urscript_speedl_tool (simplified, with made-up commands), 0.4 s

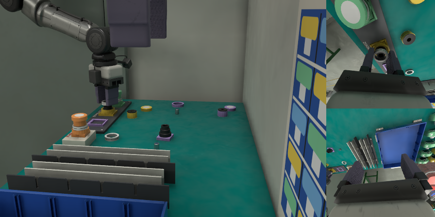R -24 22 375, 0 100 0, -16 0 -99, 94. L -167 250 933, 0 100 0, 73 0 -68, 34. Base. Camera 302, 0 29 96, 100 1 0

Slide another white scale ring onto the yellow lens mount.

right: speedl(in_tool([0.000, 0.000, 0.000, 0.00, 0.00, 0.00]), a=5)
right: rq_move(0)
left: speedl(in_tool([-0.001, 0.000, 0.023, 0.00, 0.00, 0.00]), a=5)
left: rq_move(188)
set_base([0.000, 0.000, 0.000])
